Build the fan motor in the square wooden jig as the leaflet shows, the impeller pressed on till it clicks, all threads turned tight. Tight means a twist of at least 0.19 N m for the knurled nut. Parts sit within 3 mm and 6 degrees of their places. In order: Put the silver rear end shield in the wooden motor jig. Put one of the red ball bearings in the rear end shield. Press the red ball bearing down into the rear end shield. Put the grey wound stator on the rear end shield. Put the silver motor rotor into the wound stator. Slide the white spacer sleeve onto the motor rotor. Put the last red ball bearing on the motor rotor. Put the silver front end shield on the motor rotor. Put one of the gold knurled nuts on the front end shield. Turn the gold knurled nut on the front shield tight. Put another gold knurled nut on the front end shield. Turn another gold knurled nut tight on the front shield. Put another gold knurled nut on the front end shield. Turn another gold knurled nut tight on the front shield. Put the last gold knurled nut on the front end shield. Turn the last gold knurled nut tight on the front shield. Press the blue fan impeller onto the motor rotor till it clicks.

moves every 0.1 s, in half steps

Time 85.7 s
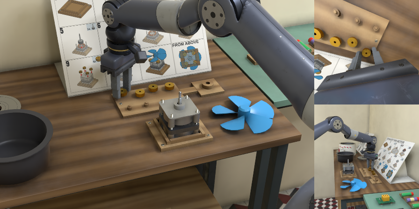C534 R481688541500600500444500417034e538600486

hold
hold
R501498498500500500466
hold
hold
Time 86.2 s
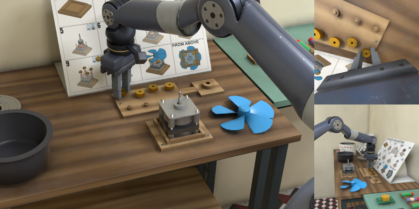C534 R481688541500600500444500417025e538601486

hold
hold
hold
R512472488500472500500
R522448475500440500500
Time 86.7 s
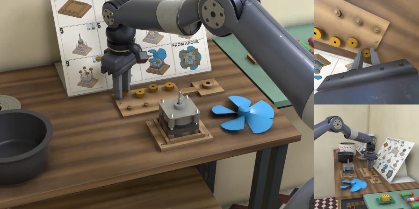C534 R482687540500600500451500413024e539598485

R529442465502418501500
R531454459501406498500
R532458457501400498500
R531462459500398500500
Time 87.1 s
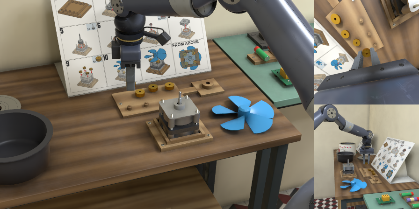C534 R488676532500600500517500401024e544583478

R532466462500400500500
R530468463501400498500
R530472461501400498500
R531472459501400498500
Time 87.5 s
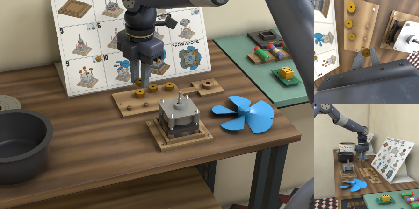C534 R494669524500600500580500441024e550573472

R534474458501400498500
R535476456498402499500
R539480452498400499500
R540486450500402500500
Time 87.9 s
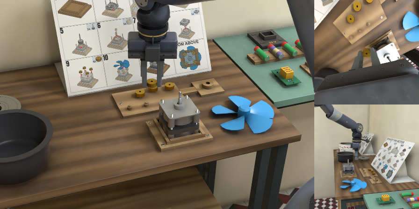C534 R502664514500600500599500512024e557564465

R532508457500418500500
R524526471501438498500
R512520488501466498500
hold
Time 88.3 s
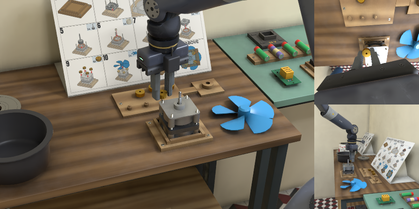C534 R507668508501600500583499556024e559561461

hold
hold
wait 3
R503500499
R503504499498500499500
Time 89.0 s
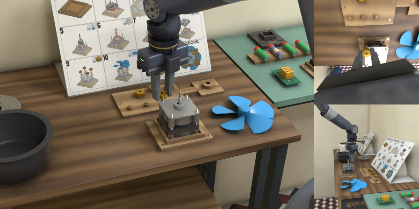C534 R507668508501600500582499557024e559561461

R503506499
R503508499
R503510499
R503510499
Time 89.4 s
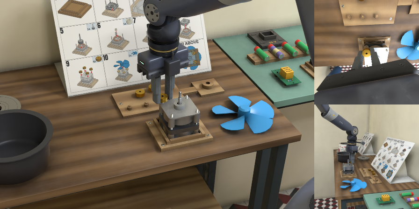C534 R507670508501600499582499557024e558562462

hold
hold
R500502500500550500500
R500504500500598500500
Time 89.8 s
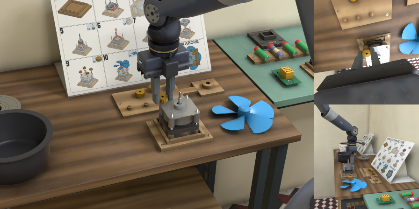C534 R507670508501600499594499534024e558562462

R502504501500616500500
R502504501500618500500
R502504501500618500500
R502504501501618498500
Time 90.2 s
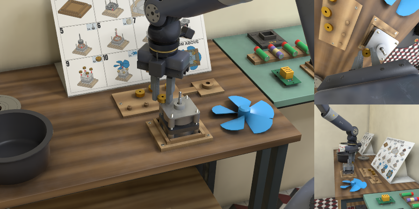C534 R507670508501600499586499449024e558562463

R502504501501618498500
R502504501500620500500
R502504501500618500500
R502504501501618498500
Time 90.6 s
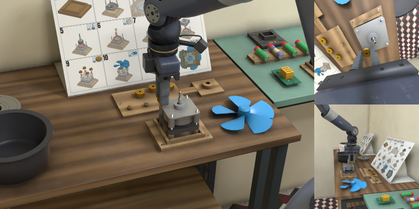C534 R507670508501600499514499401024e558562463

R503504499501620498500
R503504499500618500500
R503504499500618500500
R503504499498618499500
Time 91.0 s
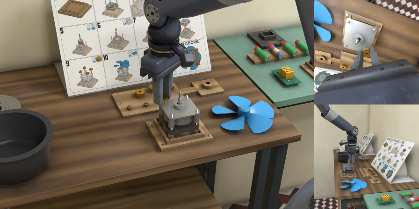C534 R507670508501600499432500427024e558562463

R503504499498618499500
R503504499501618498500
R503504499501620498500
R501504498500620500500
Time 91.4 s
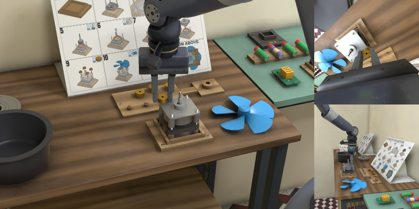C534 R507670508501600499400501507024e558562463

R501504498500620500500
R501504498500618500500
R501504498500616500500
R500504500499618497500
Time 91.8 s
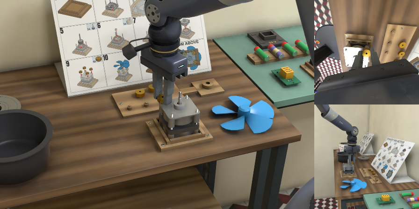C534 R508670508501600499443501582024e559562463

R500504500499618497500
R500504500500618500500
R500502500500620500500
R500504500500604500510
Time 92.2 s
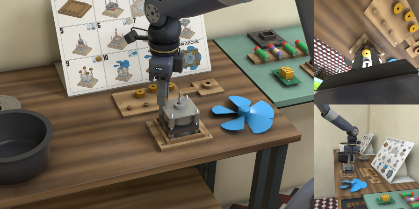C534 R508671508501600498526501597024e558563463

R500504500500518500506
R500502500500432500500
R500498500500392500500
R502498501499384502500
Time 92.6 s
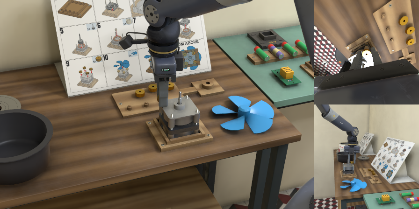C534 R507671508501600499479502598030e558563463

R503500499499382502500
R503498499499382502500
R501498498500384500500
R502498501500384500500
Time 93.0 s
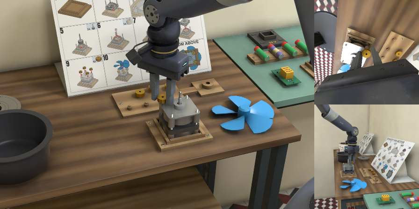C534 R507671508501600499411502545030e558563463

R502500501499382502500
R502500501499382502500
R501500498499382502500
R501498498500382500500
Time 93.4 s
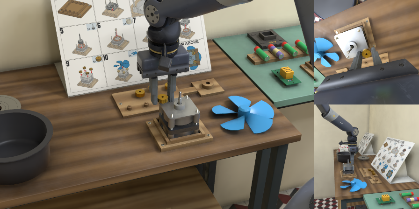C534 R507671508501600499409500458030e558563463

R503498499500384500500
R502498501499384502500
R502500501499384502500
R500500500500382500500
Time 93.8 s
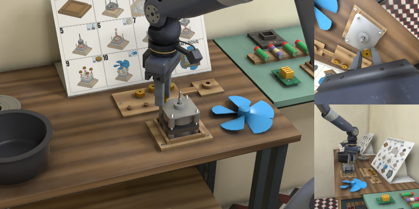C534 R507671508501600499476499403030e558563463

R501498498500382500500
R503498499499384502500
R503498499499382502500
R502500501500382500500
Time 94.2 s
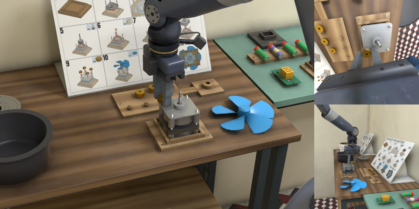C534 R507671508501600498560498420030e558563463

R500500500500382500500
R501498498499384502500
R503498499499384502500
R503498499499382502500
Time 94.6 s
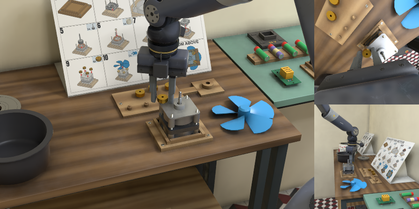C534 R507671508501600498600499496030e558563463

R502500501500382500500
R502500501502388501500
R503500499499432502500
R501498498499478502500
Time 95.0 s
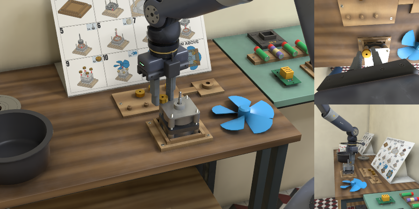C534 R507671508501600498582500557030e558563463

hold
hold
R502498501500550500470
R502498501501600498500
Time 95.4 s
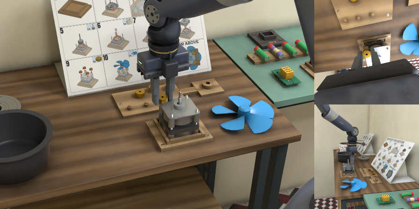C534 R507671508501600499594500533024e558563463

R503498499501616498500
R501498498500616500500
R501500498500618500500
R501500498501618498500
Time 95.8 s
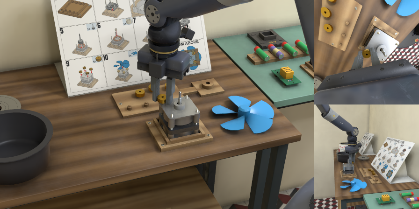C534 R507671508501600499586499448024e558563463

R500498500501618498500
R500498500501618498500
R500498500500616500500
R500498500500616500500
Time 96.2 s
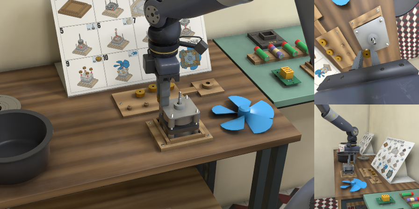C534 R508671508501600499513499401024e558563463

R500498500500616500500
R500498500500618500500
R500498500500618500500
R499498502500618500500
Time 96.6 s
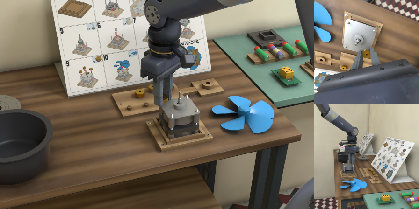C534 R508671507501600499432500427024e558563463

R499500502501618498500
R499500502501618498500
R501498503503616499500
R501498503503620499500
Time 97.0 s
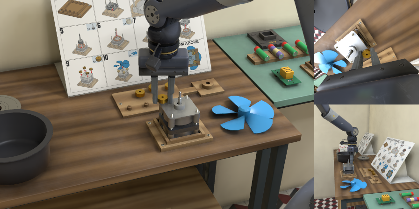C534 R507671507501600499400501509024e558563463

R501498503501618498500
R502498501501616498500
R502498501501616498500
R502498501501618498500
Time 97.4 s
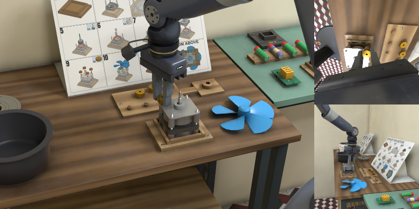C534 R507671508501600499444502583024e558563463

R502498501501616498500
R502498501501618498500
R502498501501618498500
R502498501500602500510
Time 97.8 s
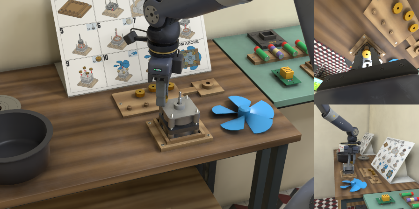C534 R507671508501600499528501596024e558563463

R503498499500516500506
R503498499500430500500
R503500499500390500500
R502500501500382500500
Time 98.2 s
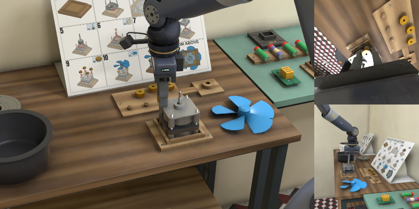C534 R507671508501600499479501598030e558563463

R500500500499382502500
R501498498499384502500
R503498499499382502500
R503498499499382502500
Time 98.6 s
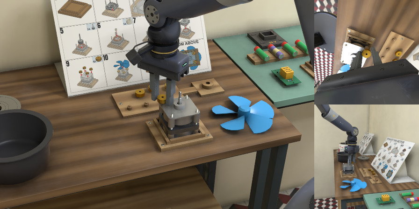C534 R507671508501600499411501545030e558563463

R502500501500382500500
R502500501500384500500
R501498498500384500500
R503498499499384502500
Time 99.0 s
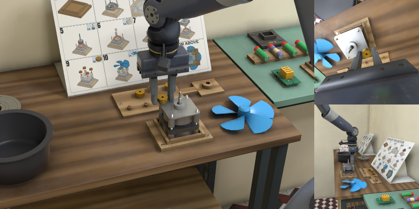C534 R507671508501600499409501459030e558563463

R503498499499380502500
R502500501500384500500
R500500500500382500500
R501498498500382500500
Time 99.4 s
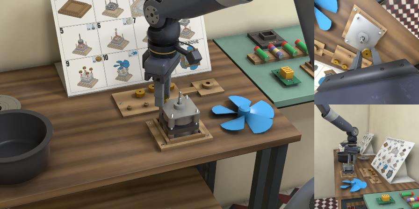C534 R507671508501600499475499403030e558563463

R503498499499384502500
R502498501499384502500
R502500501500384500500
R501500498500382500500
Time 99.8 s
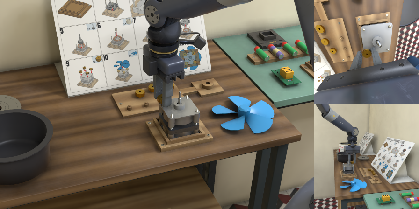C534 R507671508501600499559498419030e558563463

R501498498500382500500
R502498501499384502500
R502498501499382502500
R503500499500382500500
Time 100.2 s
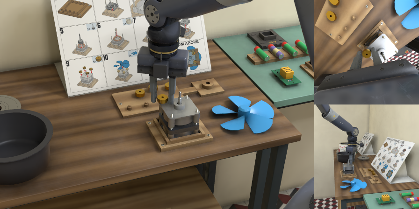C534 R507671508501600499600499496030e558563463

R501498498500384500500
R501498498499392502500
R502498501499432502500
R502500501500476500500
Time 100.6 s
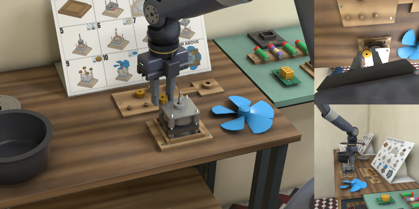C534 R507671508501600499583500555030e558563463

hold
hold
R503498499500550500470
R503498499500600500500
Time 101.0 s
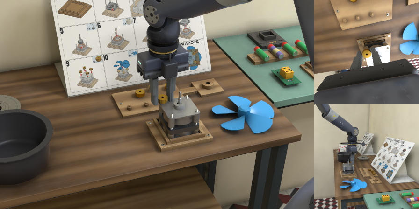C534 R507671508501600499594499533025e558563463

R503498499502616501500
R501498498502616501500
R501498498500618500500
R501498498500618500500
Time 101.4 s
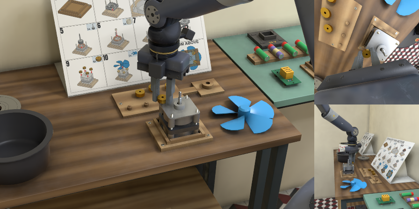C534 R507671508501600499585499447024e558563463

R500498500501618498500
R500498500499616497500
R500498500500618500500
R500498500500618500500
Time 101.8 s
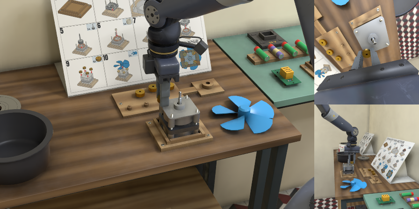C534 R507671508501600499513499401024e558563463

R500498500500616500500
R500498500500618500500
R500498500500618500500
R500498500501618498500
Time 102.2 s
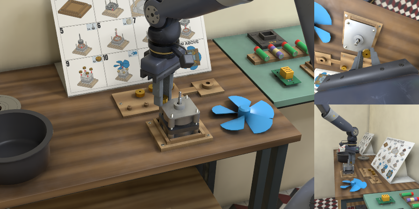C534 R507671508501600498431500428024e558563463

R500498500501618498500
R500500500502618501500
R502498501502618501500
R502498501501618498500
